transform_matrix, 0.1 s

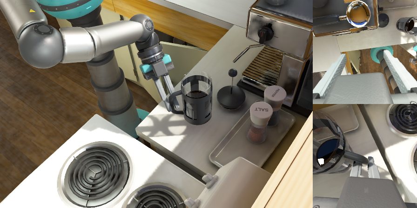R 439 -72 116, 54 -20 -82, -41 -91 -5, 12. L 460 231 430, 0 0 -100, 0 -100 0, 80. Camera 848 -451 815, -50 39 -77, 73 67 -13
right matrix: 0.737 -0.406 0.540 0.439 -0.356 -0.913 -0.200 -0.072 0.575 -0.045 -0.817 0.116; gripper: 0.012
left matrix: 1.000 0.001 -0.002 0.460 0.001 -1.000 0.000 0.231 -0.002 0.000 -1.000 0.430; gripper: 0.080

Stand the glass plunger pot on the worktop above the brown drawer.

right matrix: 0.735 -0.406 0.543 0.398 -0.360 -0.912 -0.194 -0.055 0.574 -0.053 -0.817 0.113; gripper: 0.000
left matrix: 1.000 0.001 0.000 0.460 0.001 -1.000 0.000 0.232 0.000 0.000 -1.000 0.431
